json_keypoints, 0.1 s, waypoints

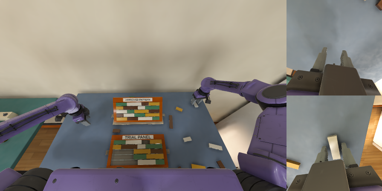R 565 -426 19, 0 0 -100, 15 -99 0, 40. L 383 365 72, 0 0 -100, -93 -37 0, 40. Base. Head 0 52. Camera 125 0 665, 62 0 -78, 0 -100 0
{"right": {"points": [565.5, -425.8, 138.6, 560.9, -395.8, 18.6, 570.1, -455.3, 18.5]}, "left": {"points": [383.9, 365.5, 192.4, 355.6, 353.8, 72.5, 411.3, 376.3, 72.2]}, "base": [0.0, 0.0, 0.000], "head": [0.001, 0.902]}

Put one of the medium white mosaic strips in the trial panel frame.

{"right": {"points": [565.8, -425.3, 138.6, 562.8, -409.0, 18.6, 568.4, -442.3, 18.7]}, "left": {"points": [383.7, 365.9, 192.4, 355.4, 354.2, 72.5, 411.2, 376.7, 72.2]}, "base": [-0.2, 0.0, 0.000], "head": [0.004, 0.900]}
